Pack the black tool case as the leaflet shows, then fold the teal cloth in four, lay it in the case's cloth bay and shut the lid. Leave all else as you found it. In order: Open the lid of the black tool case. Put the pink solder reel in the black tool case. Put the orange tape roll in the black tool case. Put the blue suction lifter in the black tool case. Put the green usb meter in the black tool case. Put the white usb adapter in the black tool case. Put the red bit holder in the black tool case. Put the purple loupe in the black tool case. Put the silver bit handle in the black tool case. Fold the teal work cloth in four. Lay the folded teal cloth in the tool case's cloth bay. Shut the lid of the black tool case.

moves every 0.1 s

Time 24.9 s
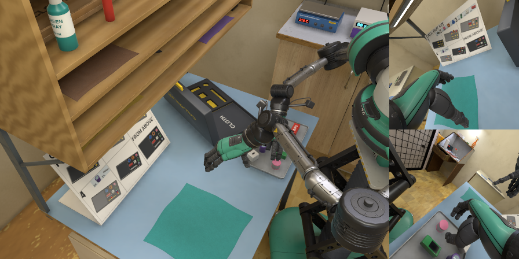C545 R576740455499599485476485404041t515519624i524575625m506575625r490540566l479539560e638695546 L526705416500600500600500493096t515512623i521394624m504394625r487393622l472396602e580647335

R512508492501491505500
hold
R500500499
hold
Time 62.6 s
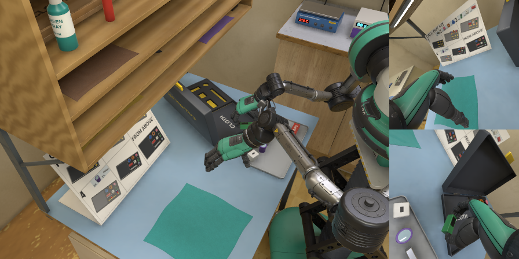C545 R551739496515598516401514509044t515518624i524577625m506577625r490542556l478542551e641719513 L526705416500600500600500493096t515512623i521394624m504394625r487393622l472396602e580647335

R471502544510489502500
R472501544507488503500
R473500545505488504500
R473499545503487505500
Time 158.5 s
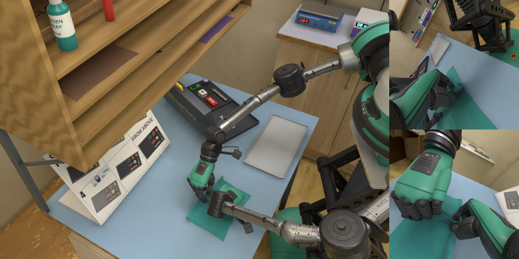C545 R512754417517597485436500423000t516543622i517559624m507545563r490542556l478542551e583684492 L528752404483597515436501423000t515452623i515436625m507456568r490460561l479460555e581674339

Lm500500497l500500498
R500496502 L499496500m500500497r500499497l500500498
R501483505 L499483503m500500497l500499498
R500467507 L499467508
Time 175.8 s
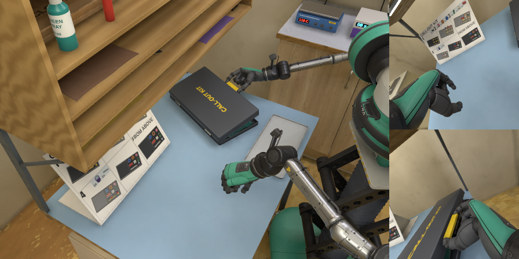C545 R544738550426542447441500581043t515507625i515585625m507545563r490542556l478542551e672690545 L531713399500600500597500475020t515478625i515428626m506457574r490460566l478461559e599672320

R502519503503500496500
R501515503503500496500
R501513502502501496500
R500511502502501497500
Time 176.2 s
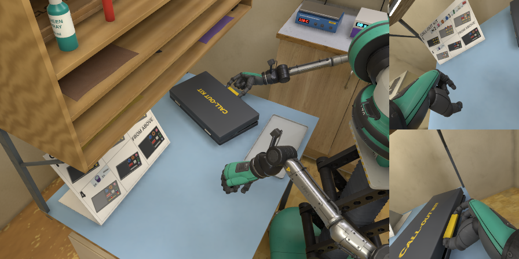C545 R545745551429548449442500581043t515507625i515585625m507545563r490542556l478542551e671692544 L531713399500600500597500475020t515478625i515428626m506457574r490460566l478461559e599672320

R500508501502500498500
R500504501
hold
R499500501500500499500
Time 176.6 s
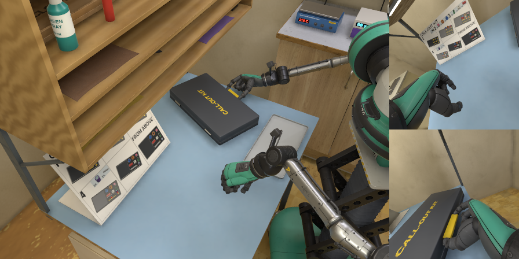C545 R546748551429550450442500581043t515507625i515585625m507545563r490542556l478542551e670692544 L531713399500600500597500475020t515478625i515428626m506457574r490460566l478461559e599672320

hold
L500500500
hold
Rt501522498i501478497r500501500
R500499501t500505500i500495500r500501500
Rt500499500i500501500r500499500
R501499501t500499500i500502500r500499500
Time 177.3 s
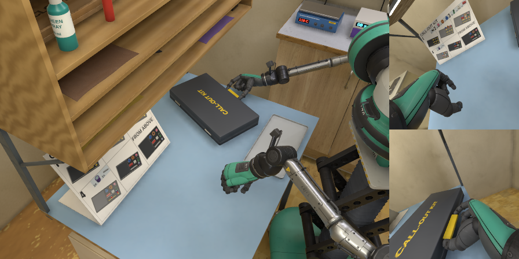C545 R546747551430550450442500581047t515504624i515586625m507545563r490542556l478542551e670692544 L531713399500600500597500475020t515478625i515428626m506457574r490460566l478461559e599672320

Rt500499500i500502500
R501499501t500499500i500502500
R504498503t500495500i500507500m500499503r500499502l500499501
R511493507t501491500i500510500m500500506r500498503l500500503
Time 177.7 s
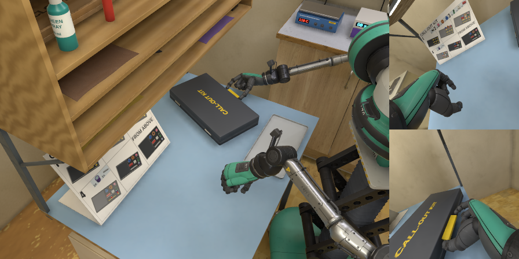C545 R547746552430550450442500581053t515500624i515592625m507544565r490541557l478541552e671691545 L531713399500600500597500475020t515478625i515428626m506457574r490460566l478461559e599672320

R516487510t501494500m500499507r500499506l500499503
R518480511t500498500i500503500m500500506r500500504l501498506
R516476510t500501500m500500505r500499503
R510476507r500500502l500500503
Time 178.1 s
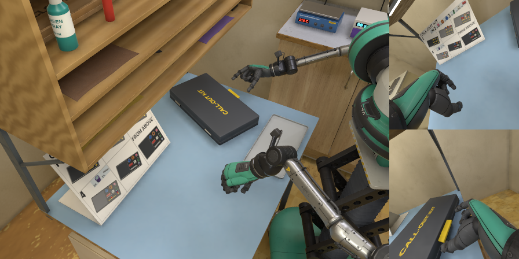C545 R554737557430551450442500581060t515496624i515597625m507544573r490539563l479539558e677681548 L531713399500600500597500475020t515478625i515428626m506457574r490460566l478461559e599672320

R505480503r500500502l500500502
R502488501r500500502
Rr500500502
hold
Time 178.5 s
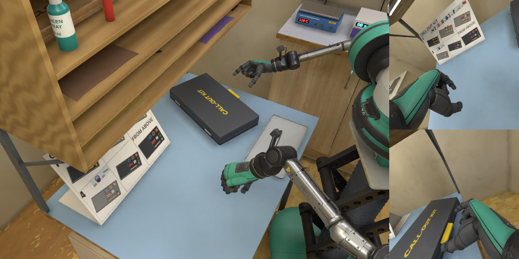C545 R555733558430551450442500581059t515496624i515597625m507544574r490540565l478539559e679676549 L531713399500600500597500475020t515478625i515428626m506457574r490460566l478461559e599672320

Rr500501501
hold
hold
hold
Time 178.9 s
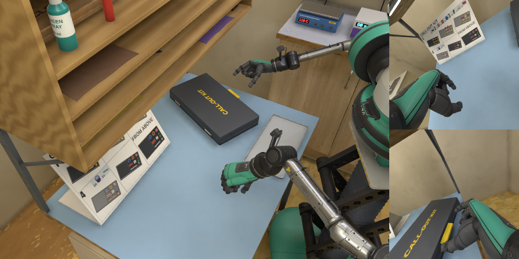C545 R555733558430550450442500581059t515496624i515597625m507544574r490540566l478539559e679676549 L531713399500600500597500475020t515478625i515428626m506457574r490460566l478461559e599672320

hold
hold
hold
hold
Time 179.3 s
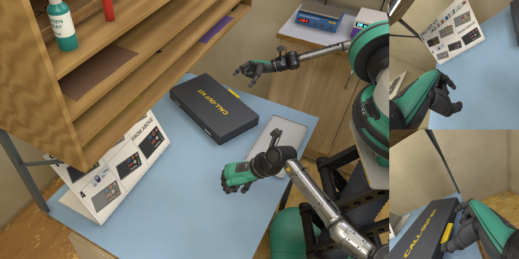C545 R555733558430550450442500581059t515496624i515597625m507544574r490540566l478539559e679676549 L531713399500600500597500475020t515478625i515428626m506457574r490460566l478461559e599672320

done
